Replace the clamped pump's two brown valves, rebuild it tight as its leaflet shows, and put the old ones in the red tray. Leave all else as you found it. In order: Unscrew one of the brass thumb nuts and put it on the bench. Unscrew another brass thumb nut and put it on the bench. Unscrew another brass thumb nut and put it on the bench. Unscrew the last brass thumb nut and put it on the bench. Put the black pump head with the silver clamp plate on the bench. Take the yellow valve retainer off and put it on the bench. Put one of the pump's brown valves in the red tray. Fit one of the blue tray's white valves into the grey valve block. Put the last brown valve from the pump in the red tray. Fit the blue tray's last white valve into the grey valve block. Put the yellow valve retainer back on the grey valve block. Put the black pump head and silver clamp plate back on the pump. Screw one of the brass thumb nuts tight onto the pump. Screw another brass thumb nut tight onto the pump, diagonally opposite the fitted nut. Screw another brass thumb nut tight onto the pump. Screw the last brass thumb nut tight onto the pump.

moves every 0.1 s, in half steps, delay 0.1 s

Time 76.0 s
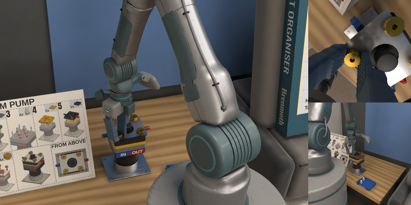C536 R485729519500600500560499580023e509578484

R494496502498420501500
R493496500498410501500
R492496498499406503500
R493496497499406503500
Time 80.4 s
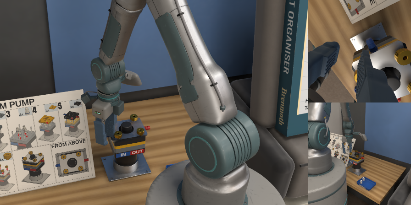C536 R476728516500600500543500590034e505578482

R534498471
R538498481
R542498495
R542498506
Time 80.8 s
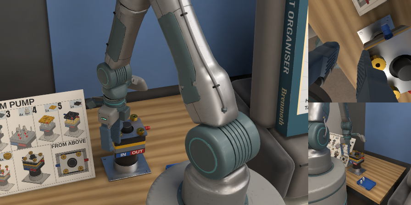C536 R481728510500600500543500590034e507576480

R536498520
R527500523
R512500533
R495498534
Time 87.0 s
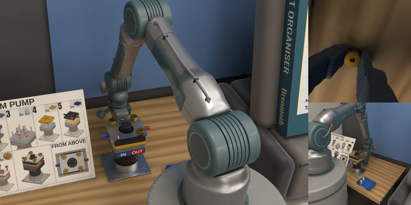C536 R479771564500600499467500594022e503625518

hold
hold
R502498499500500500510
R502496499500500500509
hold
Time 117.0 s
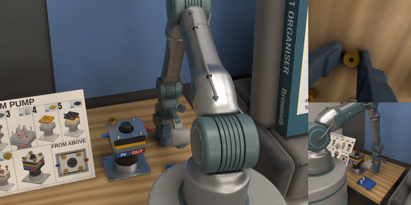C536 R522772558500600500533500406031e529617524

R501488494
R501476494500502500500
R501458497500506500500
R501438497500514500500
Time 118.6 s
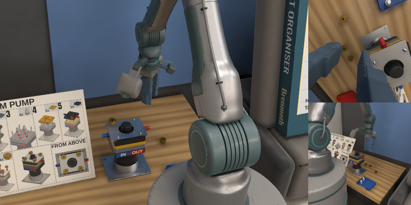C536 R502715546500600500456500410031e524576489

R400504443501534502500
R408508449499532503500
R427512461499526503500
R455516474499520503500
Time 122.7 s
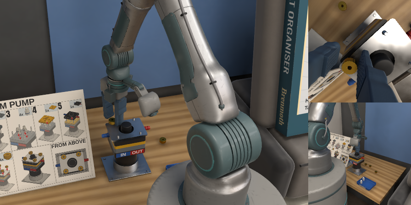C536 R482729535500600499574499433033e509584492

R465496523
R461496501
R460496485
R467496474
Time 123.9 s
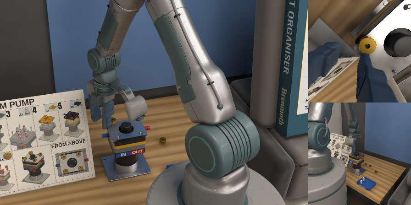C536 R472729529500600500575501433033e504583488

R534498531
R526498533
R520498532
R511496531
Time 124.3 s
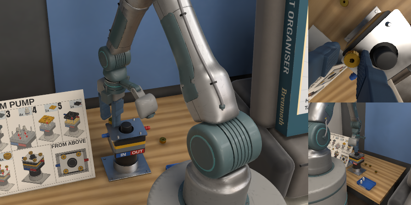C536 R480729533500600499574500433033e508583490

R498496534
R480496532
R466496524
R461498501
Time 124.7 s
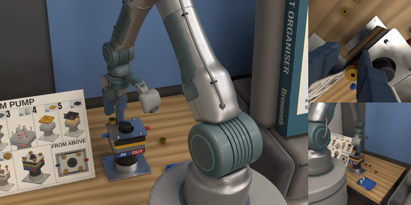C536 R480728540500600500575499433033e508585493

R458498486
R465498475
R476496470
R489498460
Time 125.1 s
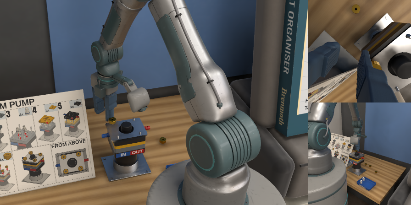C536 R472728539500600501574500433033e505586492

R500498455
R512498459
R519498467
R533498477
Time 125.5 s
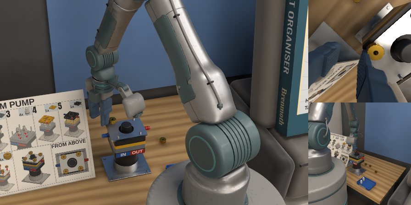C536 R470728532500600501575501433033e504584488

R538498492
R539498513
R534498531
R526498533
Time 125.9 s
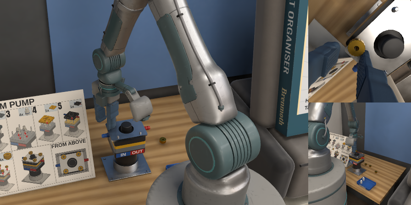C536 R477728529500600500574500433033e506582488

R520498532
R512496533
R499496532
R480496532
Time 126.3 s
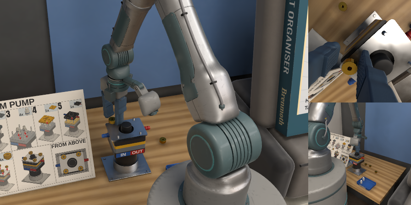C536 R482728535501600499575499433033e509583492

R465496523
R459496503
R458496486
R468498476
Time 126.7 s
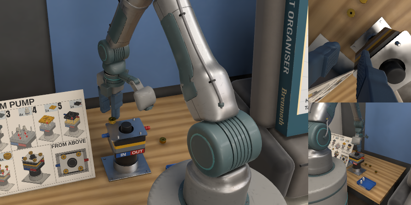C536 R477728541500600500574500433033e507585493

R479498471
R490500462
R501500457
R511498465
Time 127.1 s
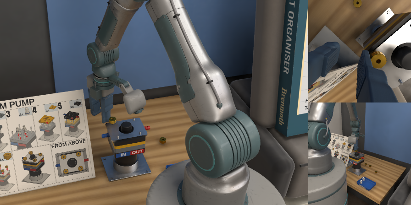C536 R470728535500600500574500433033e504585490

R520498468
R532500480
R536498496
R533498514
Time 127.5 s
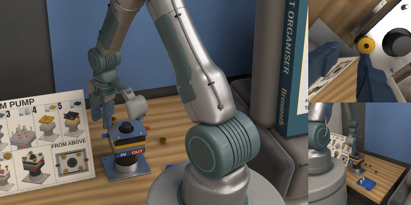C536 R473728529500600500574500433033e505582487

R528498525
R516498518
R507498503500500500486
R503496498
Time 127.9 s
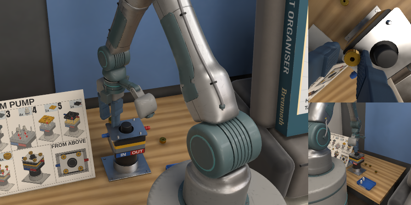C536 R479728532500600500574500433033e508582489

hold
hold
hold
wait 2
R503482498
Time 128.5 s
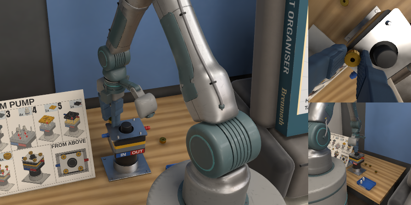C536 R479728532500600500574500433022e508582489

R503466498
R507456503
R513454513
R534462538
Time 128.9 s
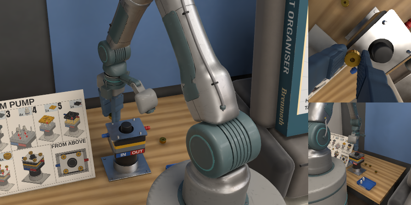C536 R479723532500600500574500433022e510579486

R557474563
R574486583
R581494593502498499500
R584508594
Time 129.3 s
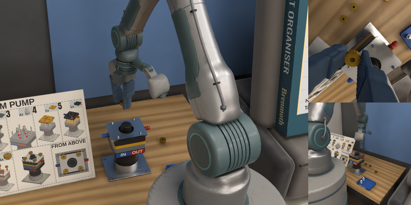C536 R489717545500600499574500433022e518578490

R580526591
R570556579
R555584564
R535608539
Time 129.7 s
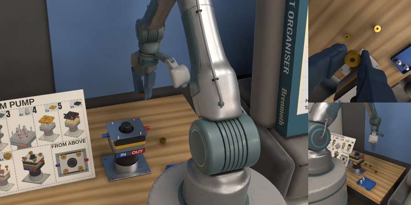C536 R506723564500600499575499434022e525587503

R517620520503500501500
R503626505503498501500
R499624498
R498610497
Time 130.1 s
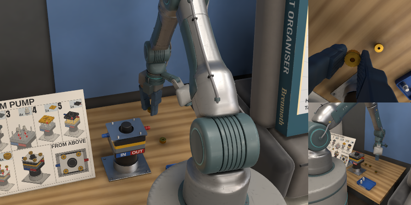C536 R511748570499600499575500434022e525605517

R498590497
R498562497
R498538497
R499520498
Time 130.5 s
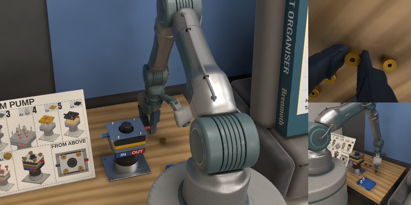C536 R511769570500600500576500435022e523621524

R499510498
hold
R501498497
hold
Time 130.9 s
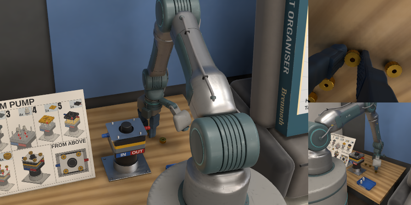C536 R511771570500600500576500435022e523622525

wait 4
R499496498
hold
hold
R501498497
hold
R501498497500500500510
R499498498500500500509
hold
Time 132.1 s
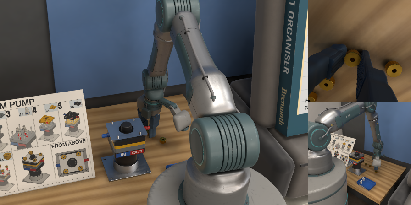C536 R511771570500600500576500435028e523622525

hold
R502496496
R504496495
R504488495
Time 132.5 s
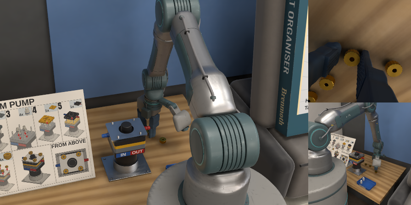C536 R511771570500600500576500435031e522622525

R501476497
R502458499500510500500
R501442497500526500500
R501420497500542500500
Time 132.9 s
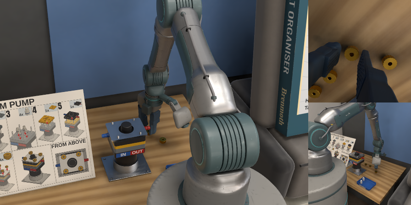C536 R511765569500600500572500431031e523618523

R501400497500554500500
R501386497500562500500
R500380496500564500500
R495380489498570501500
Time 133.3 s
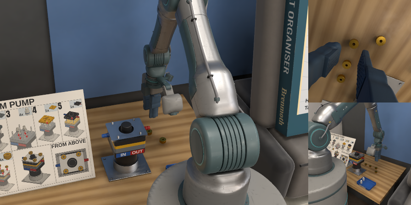C536 R511744569500600501538501407031e525603516

R488384477498576501500
R476394459498582501515
R461410435497588499500
R449436416497586499500
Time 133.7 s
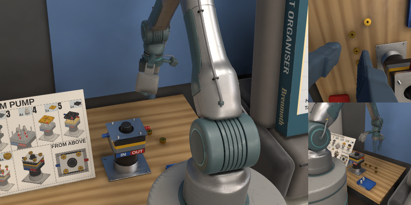C536 R507721563500600501481501402031e526586502

R441464405498580501500
R438484400500574500500
R437496398498570501500
R440504406499564503500
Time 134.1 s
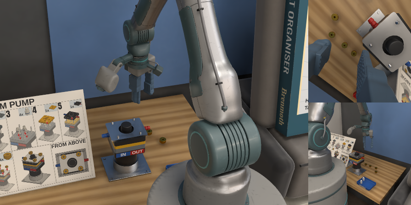C536 R495713543501600501429501430046e522576488

R449510416499556503500
R463512436498546501500
R478514462498532501500
R490512480499518503500
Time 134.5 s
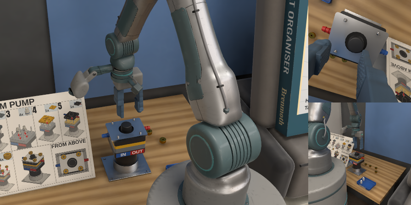C536 R485716528501600501407501462046e516573481

R497506492499508503500
hold
hold
hold
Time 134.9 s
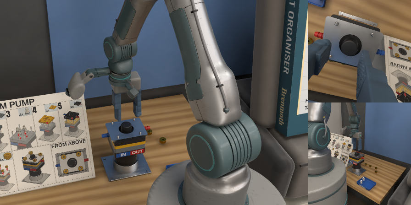C536 R484717526500600500405500468046e514574481

hold
R503498498
R504498500
hold
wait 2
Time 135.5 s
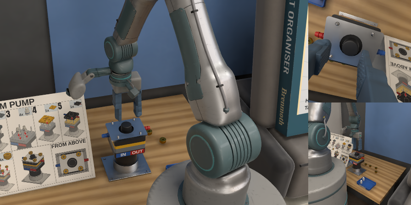C536 R484717527500600500405500467046e514574481

R502512496
R502526496
R502536499
R501536502
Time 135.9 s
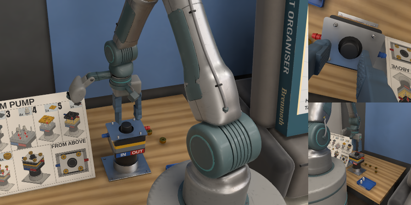C536 R484721526500600500405500467046e513575483

R502534499
R503526498500500500493
R506514498
R507504500
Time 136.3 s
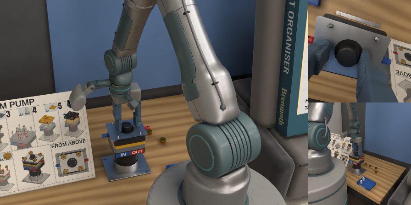C536 R484728527500600500405500467046e510579487

hold
hold
R502498499
R502498499500500500483
hold
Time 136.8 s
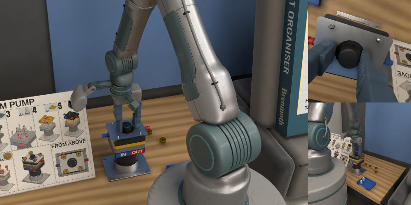C536 R485729527500600500405500467039e510580488

hold
hold
hold
hold
R501486497
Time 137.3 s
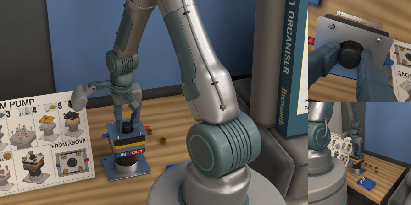C536 R485729527500600500405500467032e510580488

R501472497
R503458498
R503450498
R503440498
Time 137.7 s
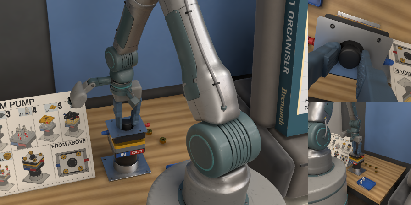C536 R484724527500600500405500467032e512577485

R502432499
R502422499
R501416502
R494418513
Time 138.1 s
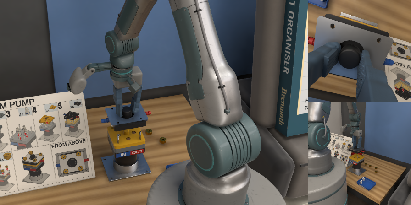C536 R485711527500600500405500467032e517570477

R485426529
R475442549
R469456563
R463470569
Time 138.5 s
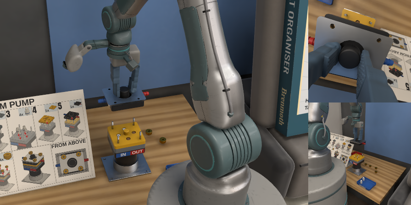C536 R481696533500600500405500467032e520567473

R462480570
R463488571
R461490573
R461496573
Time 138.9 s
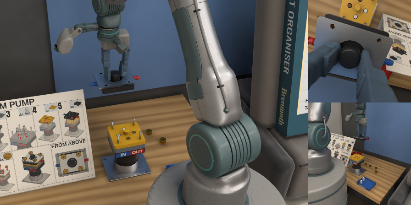C536 R473692548500600499405500467032e516573481

R463504571
R464514570
R465524568
R469538560
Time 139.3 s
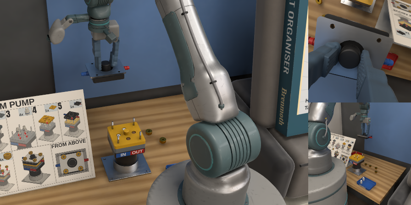C536 R464693564500600499405500467032e509584492

R472550553
R479562545
R484570534
R491576523
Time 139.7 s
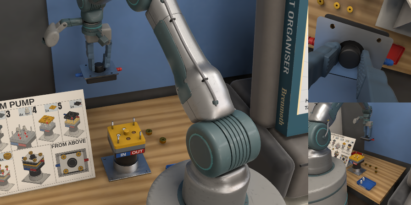C536 R457705576500600499405500467032e503598503

R494576513
R498578508
R499580503
R501582502
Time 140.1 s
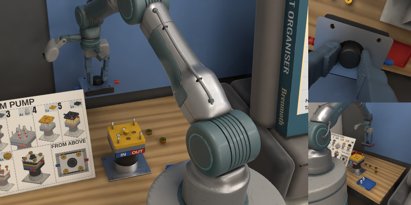C536 R455722580500600499405500467032e499610509

R502580499
R503580498
R503580498
R502580499
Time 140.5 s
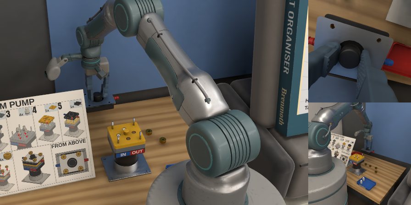C536 R455741580500600499405500467032e497621513

R502576499
R502568496
R502556499
R503540498
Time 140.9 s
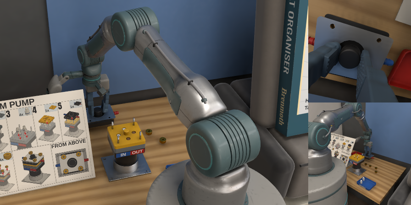C536 R455758580500600499405500467032e495633516

R503526498
R503514498
R502506499
R502498499
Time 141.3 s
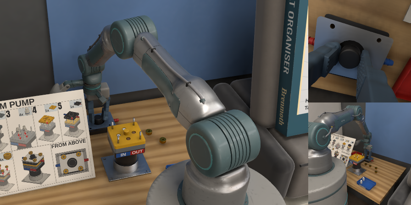C536 R455766580500600500405500467032e494639517

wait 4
R503494498
hold
hold
hold
R503496498500500500514
hold
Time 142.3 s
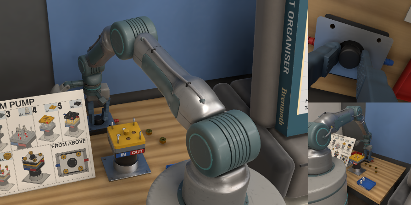C536 R455766580500600500405500467032e494639517

hold
hold
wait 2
R501498497
R498496497
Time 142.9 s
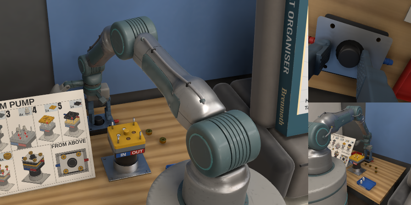C536 R455766580500600500405500467046e494639518

R498486497
R501472497
R503450498
R503426498
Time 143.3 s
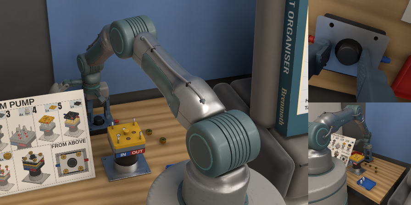C536 R454763580500600500405500467046e494637517

R503402498
R505384497
R510376486
R519378471
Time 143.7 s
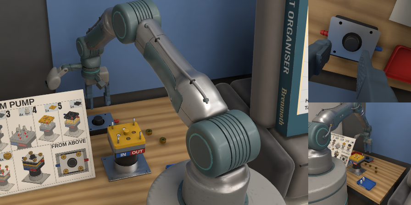C536 R455744580500600500405500467046e496623514

R533394448500500500482
R547418422
R559446403
R564470392
